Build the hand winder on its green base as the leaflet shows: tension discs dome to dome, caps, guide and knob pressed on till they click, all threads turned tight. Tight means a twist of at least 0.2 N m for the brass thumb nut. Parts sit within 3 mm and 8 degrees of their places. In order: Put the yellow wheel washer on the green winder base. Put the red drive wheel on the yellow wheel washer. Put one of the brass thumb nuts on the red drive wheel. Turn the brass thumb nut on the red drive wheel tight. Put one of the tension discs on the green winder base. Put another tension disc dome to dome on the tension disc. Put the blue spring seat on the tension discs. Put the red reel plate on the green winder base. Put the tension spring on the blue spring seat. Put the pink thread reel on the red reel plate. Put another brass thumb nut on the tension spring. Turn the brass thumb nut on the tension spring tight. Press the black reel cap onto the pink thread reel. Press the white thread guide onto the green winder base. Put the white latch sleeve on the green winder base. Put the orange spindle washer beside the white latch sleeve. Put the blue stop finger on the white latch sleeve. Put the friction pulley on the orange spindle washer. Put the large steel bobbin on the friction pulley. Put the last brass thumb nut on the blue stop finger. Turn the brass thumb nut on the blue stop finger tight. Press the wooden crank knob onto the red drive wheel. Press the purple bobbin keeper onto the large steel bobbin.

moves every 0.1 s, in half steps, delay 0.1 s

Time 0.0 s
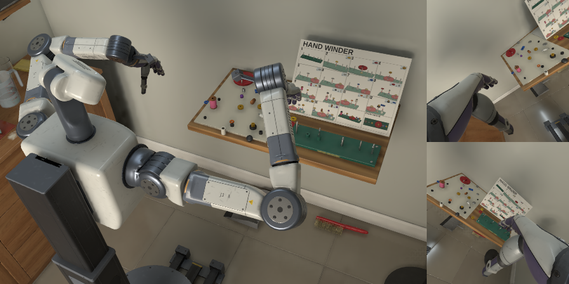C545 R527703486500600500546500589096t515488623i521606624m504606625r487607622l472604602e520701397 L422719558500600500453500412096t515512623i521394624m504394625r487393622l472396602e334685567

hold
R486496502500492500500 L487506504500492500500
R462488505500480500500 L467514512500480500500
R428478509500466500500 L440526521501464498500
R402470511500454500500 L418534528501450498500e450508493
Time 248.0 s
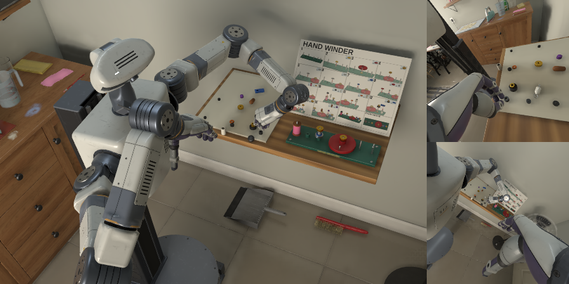C545 R465679429500600500553500585096t515488623i521606624m504606625r487607622l472604602e427679348 L524775553502596527600497503001t515461624i524445625m506446625r490460564l479461558e498706595

Lt500496500
L500500500500500500500t500498500i500503499m500501500
L500500500t501491497i498506498m500505498r500500499l500500499
Lt502485495i498508497m499508496r500500497l500500497
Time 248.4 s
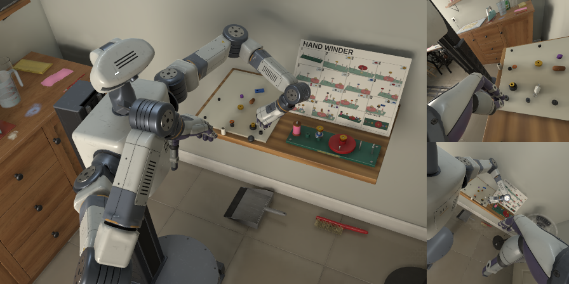C545 R465679429500600500553500585096t515488623i521606624m504606625r487607622l472604602e427679348 L524775553501596526600497504000t515459625i524449626m506448626r490460566l479461560e498706595

Lt502480492i497510496m499510495l501500497
Lt501492497i499504498m499504498r500500497
Lt500499499i500501499m500501499r500500497l501499498
Ll500500498
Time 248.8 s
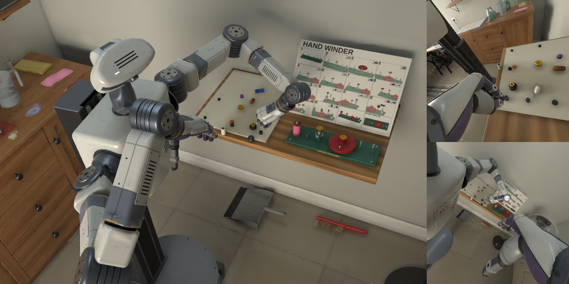C545 R465679429500600500553500585096t515488623i521606624m504606625r487607622l472604602e427679348 L524775553501596526600498504000t515456624i524450625m506450625r490460563l479461557e498706595

Lt501497499r500499498l500500498
L496502500502504501500l500500499
L490502497504510502500
L482504495505518503500t500497499
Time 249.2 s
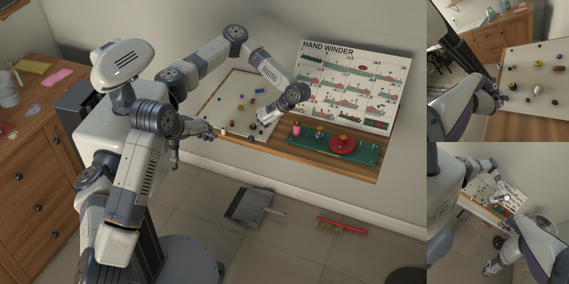C545 R465679429500600500553500585096t515488623i521606624m504606625r487607622l472604602e427679348 L524775553501596527600498503000t515458624i524450625m506449625r490459560l479460555e498706595

L476506495507526504500
L471510495510532503500t500499499i499501500m499500500
L468512493512536504500t500507500i500493501m500492501r500500502l500500502
L466514492512538504500t500516501i501485501m500485501l500500503
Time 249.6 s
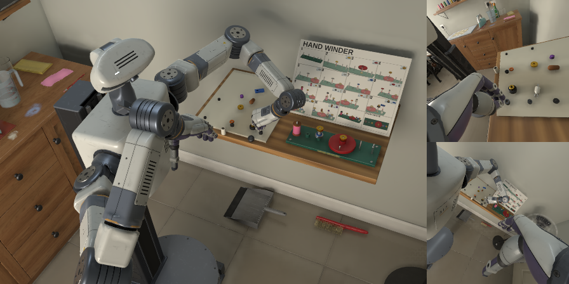C545 R465679429500600500553500585096t515488623i521606624m504606625r487607622l472604602e427679348 L520776553504595531599500487000t515458624i524449625m506449625r490459560l479460555e500707594

L466516492513538502500t500519501i500482500m501481500l500500503
L466518492513538502500i499485499r500500502
L467520490513538500500r500500502l500500502
L471520490512534499500r500500502
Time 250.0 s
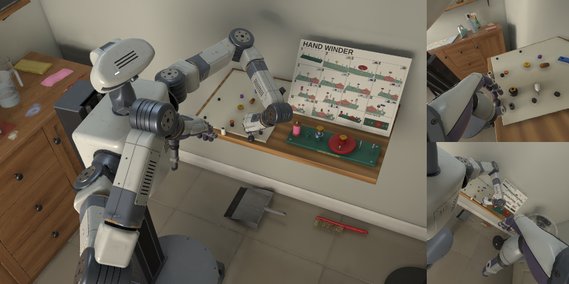C545 R465679429500600500553500585096t515488623i521606624m504606625r487607622l472604602e427679348 L514779551512592537592503462029t515475625i524432626m507431625r490459563l478460558e503709590

L476520490509530500500i500499500r500500502e522510473
L482516491507524499500r500500502l501501501e522504475
L488514492504516500500e520496479
L494508495503510499500
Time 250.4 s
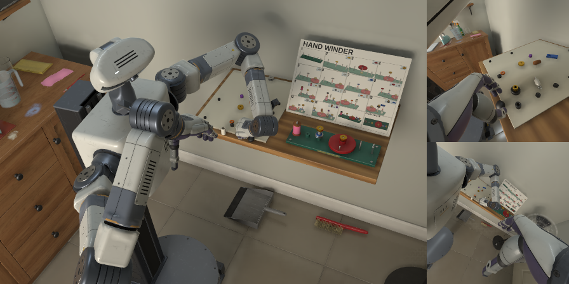C545 R465679429500600500553500585096t515488623i521606624m504606625r487607622l472604602e427679348 L509783550520590540582506443034t515478624i523429625m507429625r490459565l478460559e507711586

L499504497502504501500
hold
hold
hold
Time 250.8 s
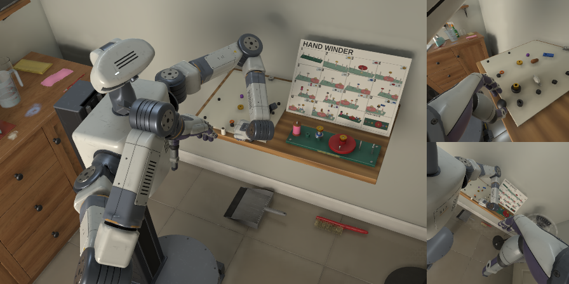C545 R465679429500600500553500585096t515488623i521606624m504606625r487607622l472604602e427679348 L508784549522589540580507440034t515478624i523429625m507429625r490459566l479461560e509710583

hold
L499510502499500502500
L498518504496500503500
L498524504
L499522502
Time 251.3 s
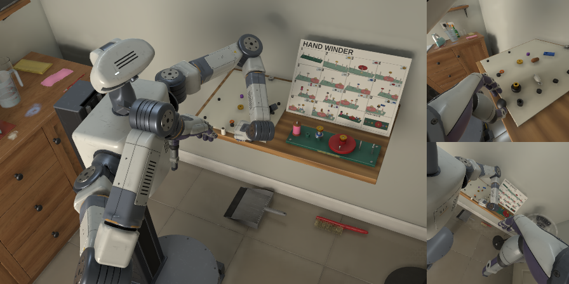C545 R465679429500600500553500585096t515488623i521606624m504606625r487607622l472604602e427679348 L508786549521589539580507440034t515478624i523429625m507429625r490459566l479461560e509711584

L500516500
L500508500
L498504499
hold
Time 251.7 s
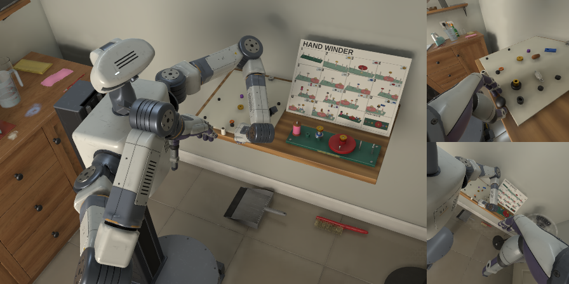C545 R465679429500600500553500585096t515488623i521606624m504606625r487607622l472604602e427679348 L508789549521590539580507440034t515478624i523429625m507429625r490459566l479461560e509712583

hold
Lt500495500i500504500m500505500
hold
Lt500495500i500504500m500505500
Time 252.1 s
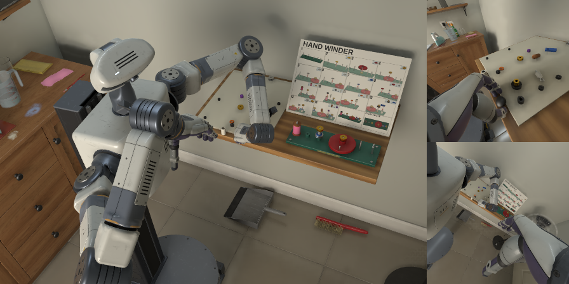C545 R465679429500600500553500585096t515488623i521606624m504606625r487607622l472604602e427679348 L508789549521590539580507440030t515476624i524430625m507431625r490459566l479461560e509712583

Lt500495500i500504500m500505500
Lt500496500i500504500m500505500
Lt500498500i500505500m500502500
Lt500501500i500505500m499500500
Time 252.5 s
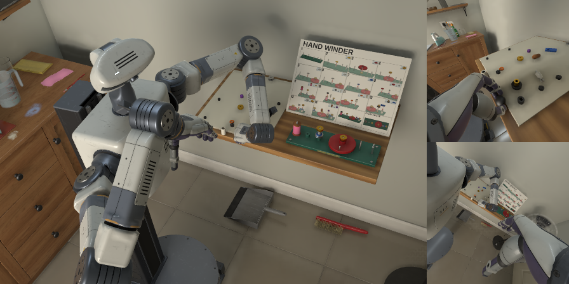C545 R465679429500600500553500585096t515488623i521606624m504606625r487607622l472604602e427679348 L508789549521590539580507440022t515472625i524435625m507435626r490459566l479461560e509712583

Li500505500
Lt500491498i499502499m499505498r500500499l500500499
Lt501482495i499504498m500508497r500500497l500500497
Lt502477493i498507497m500510496l501500497
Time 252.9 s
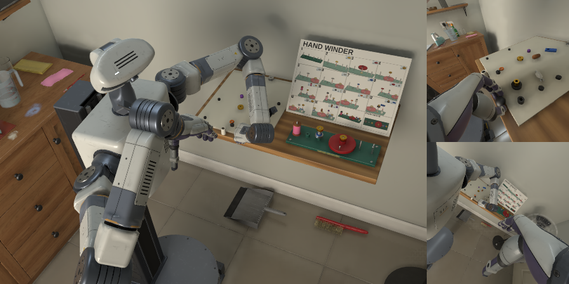C545 R465679429500600500553500585096t515488623i521606624m504606625r487607622l472604602e427679348 L508789549521590539580507440020t515472625i524437625m506436625r490459565l479461559e509712583

Lt502482495m500509497r500500497
Lt501487496i499506498m500507497r500500497l501499497
hold
Lr500500497l500500498
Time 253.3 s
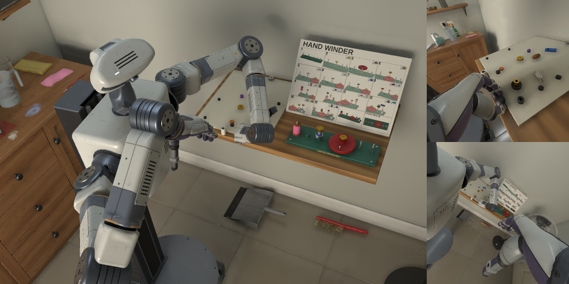C545 R465679429500600500553500585096t515488623i521606624m504606625r487607622l472604602e427679348 L508789549521590539580507440018t515470624i524436625m506436625r490460561l479460556e509712583

Lr500500497l500500498
Ll500500498e505490494
Lm500507498r500499497l500499498e512474490
Le516468481
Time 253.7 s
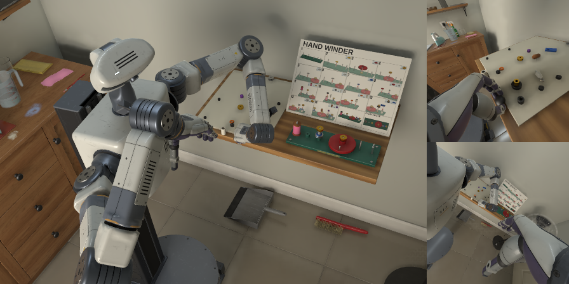C545 R465679429500600500553500585096t515488623i521606624m504606625r487607622l472604602e427679348 L508789549521590539580507440018t515470624i524437625m506437625r490460558l479460553e510712583

Le521460477
Lr499499499l500499499e518456473
Le521454468
Le521454463
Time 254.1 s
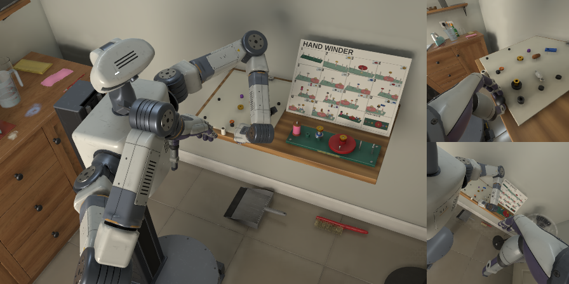C545 R465679429500600500553500585096t515488623i521606624m504606625r487607622l472604602e427679348 L508789549521590539580507440018t515470624i524437625m507436625r490458557l478459552e513704579

hold
Lt501485496i499507498m499508497r500499499e507482486
Lt501487496i499506498m499507497
hold
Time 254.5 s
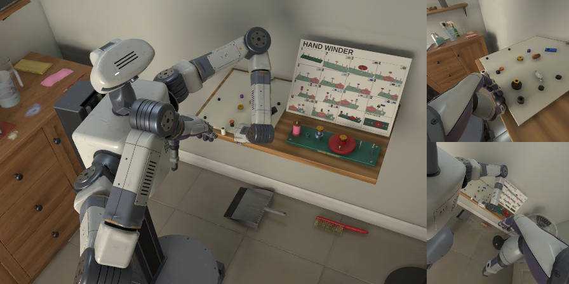C545 R465679429500600500553500585096t515488623i521606624m504606625r487607622l472604602e427679348 L508789549521590539580507440018t515470624i524437625m506436625r490458556l478459551e516698574

hold
hold
L501490498
L504480500500496500500e488502519
L518470505496484503500e473508540
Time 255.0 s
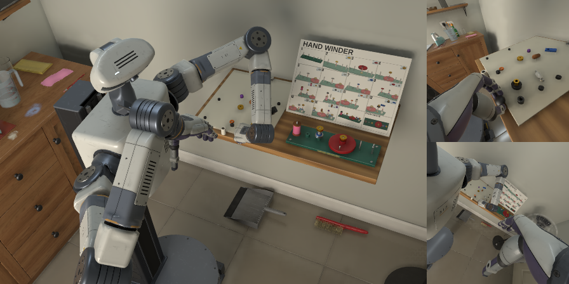C545 R465679429500600500553500585096t515488623i521606624m504606625r487607622l472604602e427679348 L508789549521590539580507440018t515470624i524437625m506437625r490457556l478459551e516697574

L532466512491470504500e460512556
L550460516487458504500e453510562
L563456521484448505500t501484495i499507498m500508497e460500549
L571456523482444504500t501485496m500507498e465496538
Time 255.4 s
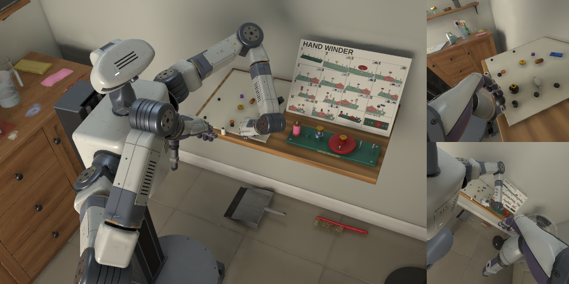C545 R465679429500600500553500585096t515488623i521606624m504606625r487607622l472604602e427679348 L513782551512592537589507455018t515470624i524437625m506437625r490457556l478459551e509699583

L580456523482444504500t501484495m500508497
L583460522481444502500t501482494i498509498m500509497
L587460519480444499500t501481494
L585466518481444497500m500510496
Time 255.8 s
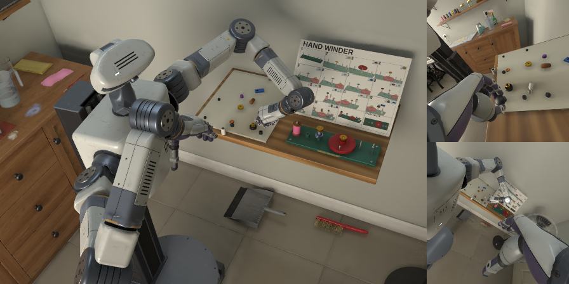C545 R465679429500600500553500585096t515488623i521606624m504606625r487607622l472604602e427679348 L528773555496596526599506491018t515470624i524437625m506437625r490457556l478459551e504698589

L580472514482444495500
L575482507483444494500
L567488500482444491500e504500496
L555498494485450490500e504500497
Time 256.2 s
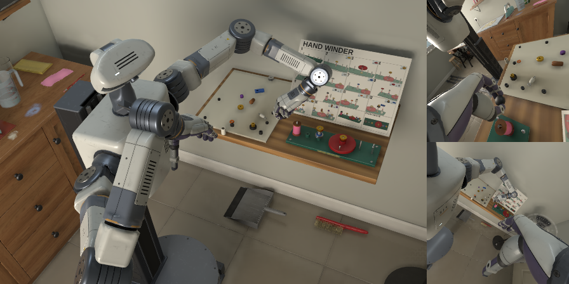C545 R465679429500600500553500585096t515488623i521606624m504606625r487607622l472604602e427679348 L544768557491599511596505529018t515469624i524437625m506437625r490457556l478459551e505698588

L544506489487456491500
L529516483490468493500
L517516484494480495500
L505512489497490496500t501487497i499507498m500507498r500499500
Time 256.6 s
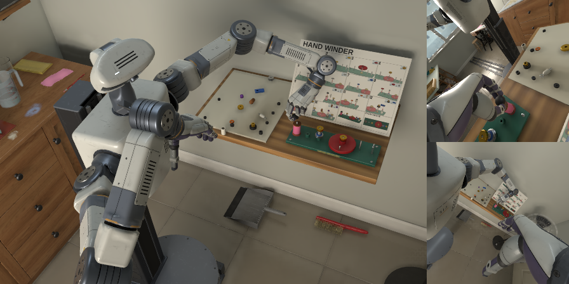C545 R465679429500600500553500585096t515488623i521606624m504606625r487607622l472604602e427679348 L553768554495600499583505556018t515469624i524437625m506437625r490457556l478459551e505699588

hold
hold
Lt502486496i499506498m500507497
hold
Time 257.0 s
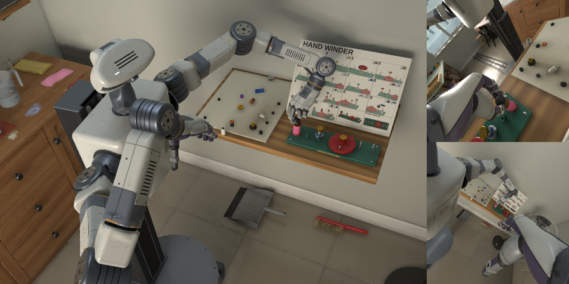C545 R465679429500600500553500585096t515488623i521606624m504606625r487607622l472604602e427679348 L554770553496600498580504559018t515470624i524437625m506436626r490457556l478459551e505700588

hold
L502502501
L503504499
L503508499498500499500
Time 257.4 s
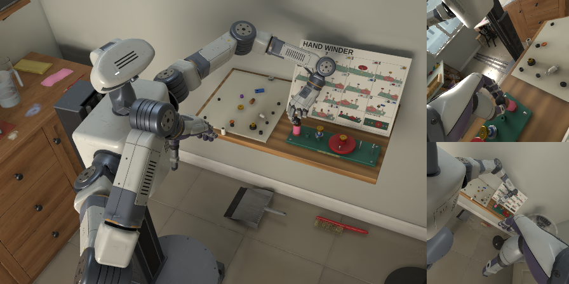C545 R465679429500600500553500585096t515488623i521606624m504606625r487607622l472604602e427679348 L554770553496600498580504559018t515470624i524437625m507437625r490457556l478459551e505700588

L501508498
L500508500
L500508500
L500508500
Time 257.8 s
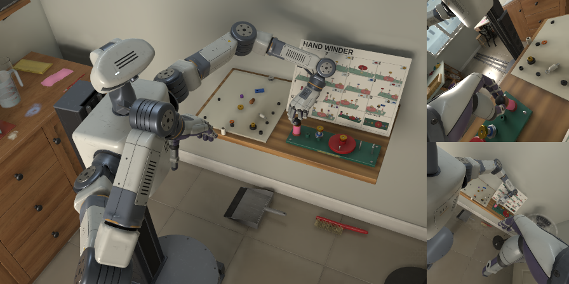C545 R465679429500600500553500585096t515488623i521606624m504606625r487607622l472604602e427679348 L554771552497600497580504559018t515470624i524437625m507437625r490457556l478459551e505700588

L500508500
hold
hold
hold
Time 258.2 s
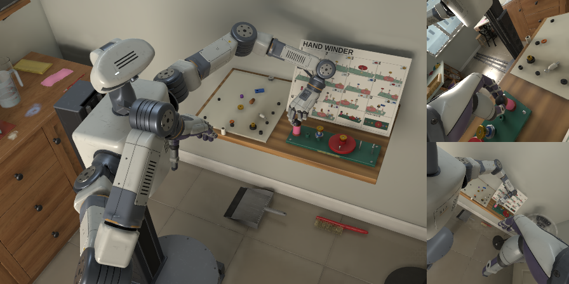C545 R465679429500600500553500585096t515488623i521606624m504606625r487607622l472604602e427679348 L554773553497600497580504559018t515470624i524437625m507436625r490457556l478459551e506701588

Lt502483495i498508498m500508497
L500504500t503475491i498513496m499513495
L500506500t503473489i498514495m499514494
L500508500t503471489i498515495m499515494
L500508500t503472489
L500510500t503470488i497516494m499515493
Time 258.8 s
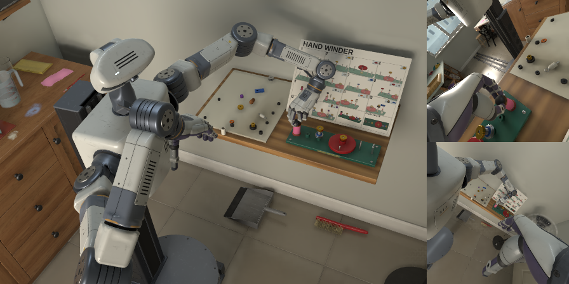C545 R465679429500600500553500585096t515488623i521606624m504606625r487607622l472604602e427679348 L554773553497600497580504559017t515469624i524437625m506437625r490457556l478459551e506701588

L500512500t504466485i497517493m499517492
Lt504463482i497519492m499518491
Lt505461481i497520492m500518492
hold
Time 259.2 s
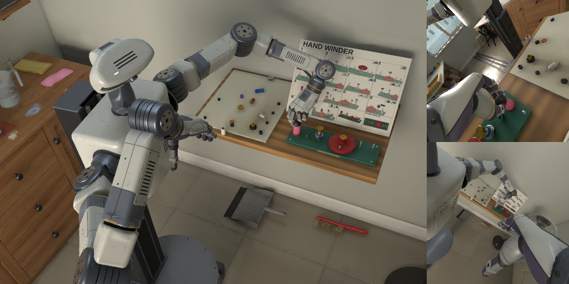C545 R465679429500600500553500585096t515488623i521606624m504606625r487607622l472604602e427679348 L554774552497600497580504559016t515469624i524438625m505438624r490457556l478459551e506701588

hold
hold
L501512503
L501516503
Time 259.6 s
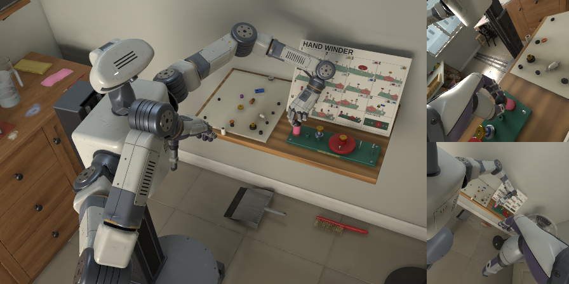C545 R465679429500600500553500585096t515488623i521606624m504606625r487607622l472604602e427679348 L554774552497600497580504559016t516469624i525438625m506438625r490457556l478459551e506701588

hold
hold
L501516503502500501500
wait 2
L501506503
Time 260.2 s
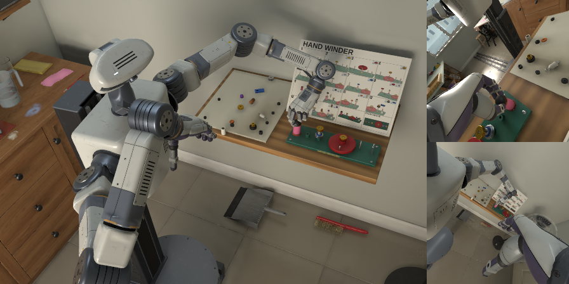C545 R464679429500600500553500585096t515488623i521606624m504606625r487607622l472604602e427679348 L554774552497600497580504559016t516469624i525438625m506438624r490457556l478459551e506701587

L501498503
L501494503
L499492502
L499492502t504462481i495521491
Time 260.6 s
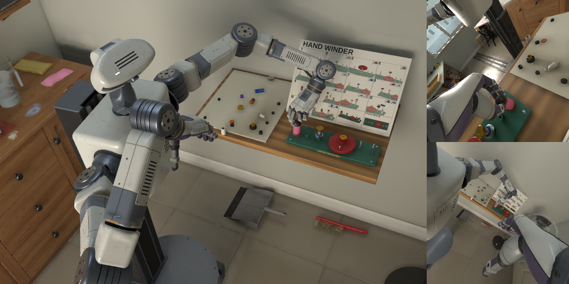C545 R465679429500600500553500585096t515488623i521606624m504606625r487607622l472604602e427679348 L554774552497600497580504559016t515469624i525438625m506437625r490457556l478459551e506701588

hold
hold
hold
hold
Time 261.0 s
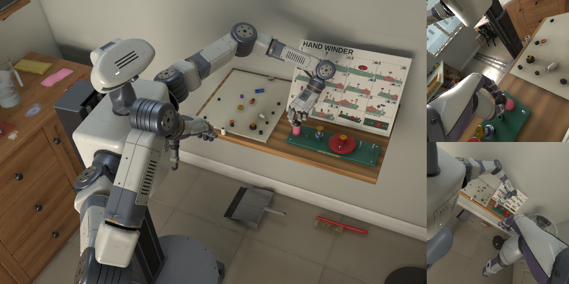C545 R465679429500600500553500585096t515488623i521606624m504606625r487607622l472604602e427679348 L554774553497600497580504559016t514469624i522437625m506437625r490457556l478459551e506701588

L500494500t502479493i500511496m500510496
L502498501t499500500i500501500m500501500
Lt500502500i500498500m500498500
Lt500504500i499496500m500496500
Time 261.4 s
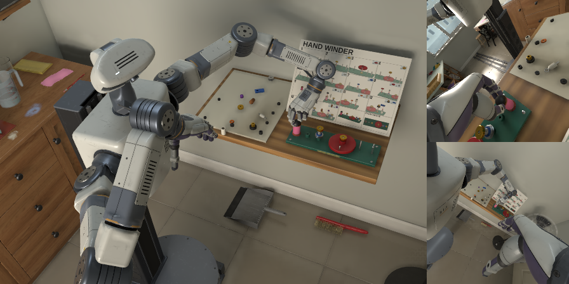C545 R465679429500600500553500585096t515488623i521606624m504606625r487607622l472604602e427679348 L554773553497600497580504559019t514470625i523436626m505436626r490457556l478459551e506701588

Lt500508499i499492499m500493499r500501502l500501502
L500500500i501492499m501493499r500500504l500501504
Lt501504500i501496500m501496500r500501504l500501503
L498498499i502501500m501500500r500503504l501501505
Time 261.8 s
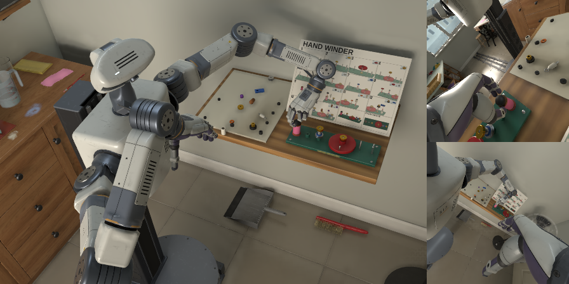C545 R465679429500600500553500585096t515488623i521606624m504606625r487607622l472604602e427679348 L554773553497600497580504559034t514477624i522427625m506429625r490457559l478460554e506701588

L500492500r500503504
L500486500t500499500i501502500r500501504l501501504
L500478500r500499503l500500502e496490503
L495474502498496499500r500500502e487488512
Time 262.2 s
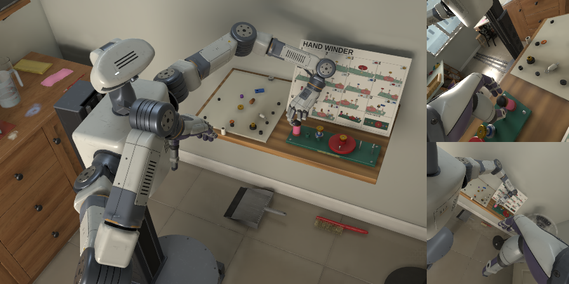C545 R465679429500600500553500585096t515488623i521606624m504606625r487607622l472604602e427679348 L554771553497600497580504559033t515477624i524429625m506429625r490460564l479461559e505701588

L488476505499486497500r500500502e474492525
L479480510497476496500t500496500i500504500m500505500e458498539
L471486512496468494500
L464492513495464493500t500496500i500504500m500505500
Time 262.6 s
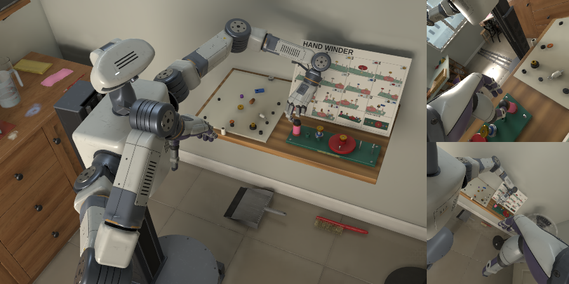C545 R465679429500600500553500585096t515488623i521606624m504606625r487607622l472604602e427679348 L552767554499600496574503568028t515475624i524432625m507432625r490460566l478461559e501699592

L460498513495460493500t500496500i500504500m500504500
L456502511496460491500t500496500
L454506511496460491500t501492498i499503499m500504499r500500499
L455510509496460491500t500499500i500501500m500501500r499500500
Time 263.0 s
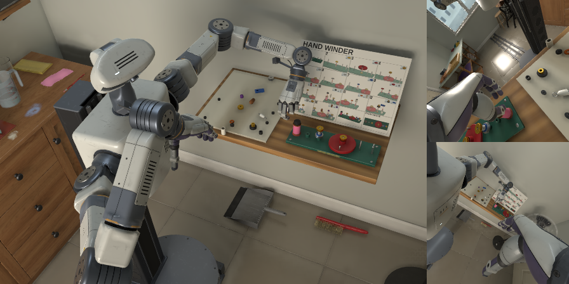C545 R465679429500600500553500585096t515488623i521606624m504606625r487607622l472604602e427679348 L544767556507600494553502585019t515470624i524436625m506437625r490460566l478461559e485704604

L456514507496460489500t501491497i499505499m500505498r500500499l500500499
L456514507496460489500t499503501i500498501m500499501r500500501l501500500
L457514505498460490500t500493498i500502499m500503499r500500499l501500499
L462514503500462491500t499505502i501498501m500497501r500500501l500500501
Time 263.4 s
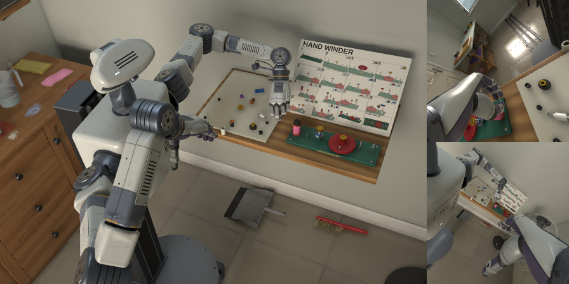C545 R465679429500600500553500585096t515488623i521606624m504606625r487607622l472604602e427679348 L536769558515599495528501596012t516466623i523438625m507439625r490460566l479461559e467711611

L468514502500466491500
L475510501499472493500e439520505
L484508501500482496500e459518502
L491504500499490497500e478510500
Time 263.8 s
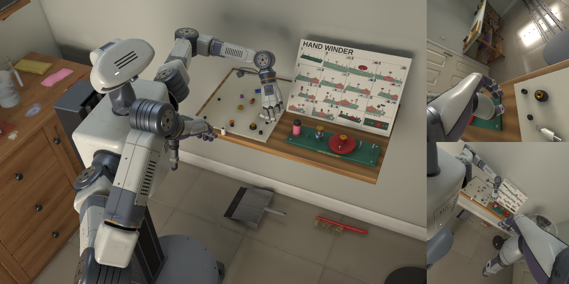C545 R465679429500600500553500585096t515488623i521606624m504606625r487607622l472604602e427679348 L530771558521598499506500600017t515469624i524437626m507437625r490460566l478461560e452715614

L497502501
hold
L500500500500500500500
hold
B500500499
B500501491
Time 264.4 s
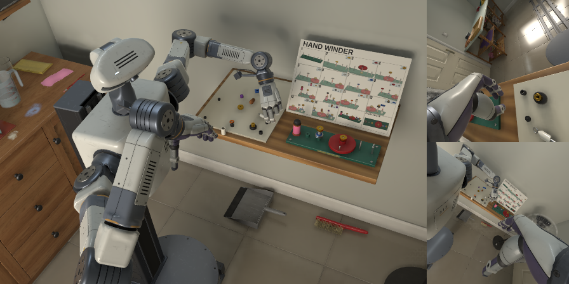C545 R465679429500600500553500585096t515488623i521606624m504606625r487607622l472604602e427679348 L529772558522598499503500600017t515469624i524437626m507437625r490460566l478461560e449716614

B500504477
B501506461
B501508447
B500510437
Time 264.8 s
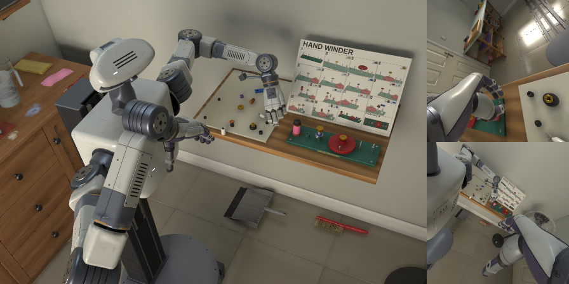C545 R462679427500600500558500581096t515488623i521606624m504606625r487607622l472604602e419679348 L534772552522598498510500600017t515469624i524437626m507437625r490460566l478461560e457716612

B500511431
B500511429
B499510432
B498509440
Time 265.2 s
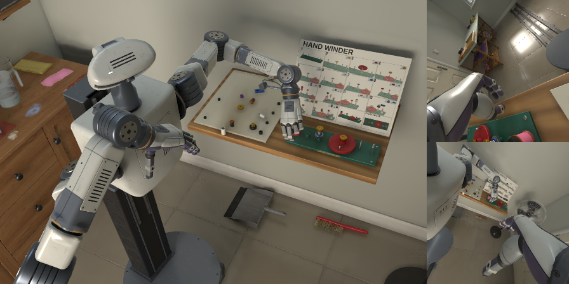C545 R452679421500600500573500568096t515488623i521606624m504606625r487607622l472604602e394679352 L547772530521598494529500596017t515469624i524437626m507437625r490460566l478461560e483716604

B498507451
B499505466
B500503482
hold
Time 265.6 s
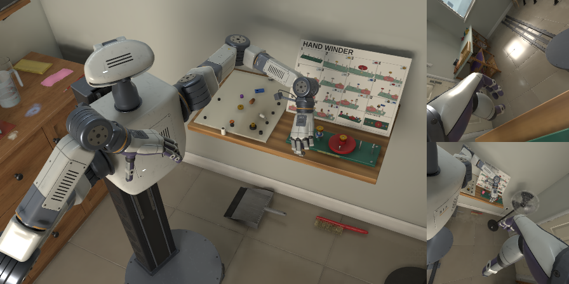C545 R442679418500600500583500556096t515488623i521606624m504606625r487607622l472604602e375679359 L553772512520598491543500590017t515469624i524437626m507437625r490460566l478461560e501716594

hold
hold
hold
hold
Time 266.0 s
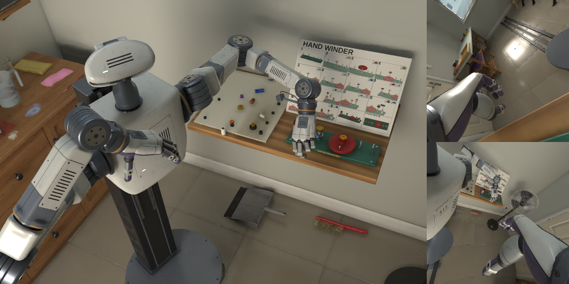C545 R442679418500600500583500556096t515488623i521606624m504606625r487607622l472604602e374679359 L553772510520598490544500590017t515469624i524437626m507437625r490460566l478461560e502716594

hold
Li499499500
Lt500506501i499492502m499504497
Lt500519503i498478503m499515484
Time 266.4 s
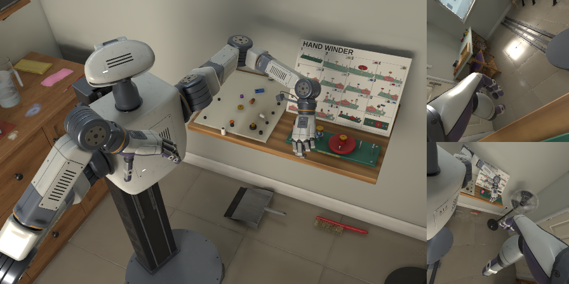C545 R442679418500600500583500556096t515488623i521606624m504606625r487607622l472604602e374679359 L553772510520598490544500590017t515469624i524437626m507437625r490460566l478461560e502716594

Lt500533500i496467500m499520466
Lt501535497i493467496m500512460
Lt501525496i495479495m501505470
Lt500513497i495490497m501500484
